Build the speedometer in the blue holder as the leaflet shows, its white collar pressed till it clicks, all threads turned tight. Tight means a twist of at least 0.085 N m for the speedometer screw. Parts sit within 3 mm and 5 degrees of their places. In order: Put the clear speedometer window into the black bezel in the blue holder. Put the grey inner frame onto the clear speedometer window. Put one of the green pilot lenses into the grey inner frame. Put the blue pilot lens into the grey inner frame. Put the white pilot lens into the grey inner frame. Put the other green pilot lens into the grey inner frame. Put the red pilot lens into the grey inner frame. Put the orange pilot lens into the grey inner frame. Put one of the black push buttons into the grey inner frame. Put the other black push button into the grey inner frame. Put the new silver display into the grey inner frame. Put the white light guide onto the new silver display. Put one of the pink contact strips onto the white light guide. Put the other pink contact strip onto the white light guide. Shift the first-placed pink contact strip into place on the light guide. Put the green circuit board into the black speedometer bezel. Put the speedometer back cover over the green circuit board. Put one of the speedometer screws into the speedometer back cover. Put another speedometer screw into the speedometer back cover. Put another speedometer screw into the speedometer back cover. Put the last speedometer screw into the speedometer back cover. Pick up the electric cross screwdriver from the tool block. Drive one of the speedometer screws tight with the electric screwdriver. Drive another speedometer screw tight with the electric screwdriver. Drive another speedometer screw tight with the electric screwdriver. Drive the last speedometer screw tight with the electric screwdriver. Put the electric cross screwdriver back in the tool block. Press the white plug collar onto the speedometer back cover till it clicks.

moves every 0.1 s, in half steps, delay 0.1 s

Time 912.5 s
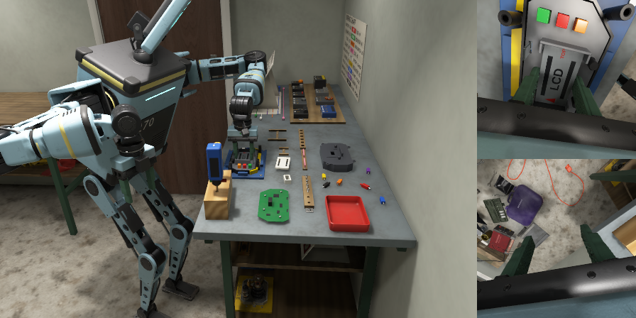C526 R427630459500600500559500580070e353585439 L499658564499600500401499511049e515581636

hold
L500500500500500500510
L500500500500500500508
hold
hold
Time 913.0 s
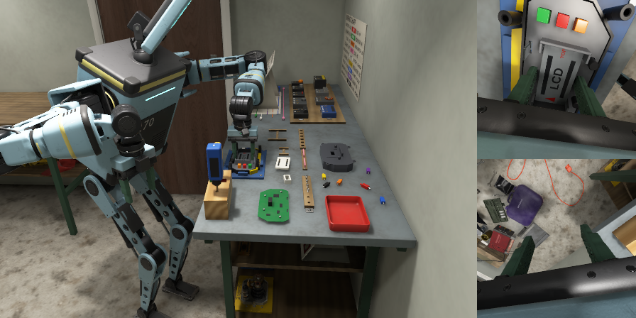C526 R427630459500600500559500580070e353585439 L499658564499600500401499511057e515581636

L500492500
L500470500
L504450500
L516442497500502500500
L539448493500504500509
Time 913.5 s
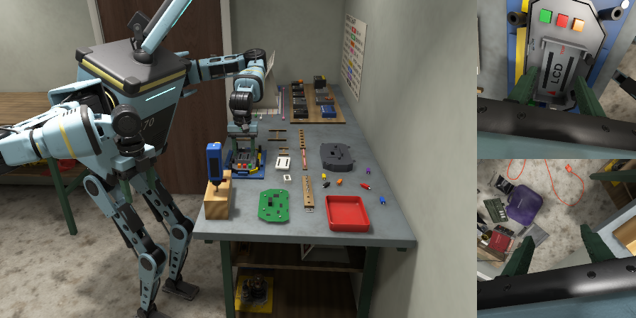C526 R427630459500600500559500580070e353585439 L499652564499600500401499511057e515578637

L571466489500506500500
L595482485500506500500
L606494484502506500500e501502482
L604504482500506500500e502504474
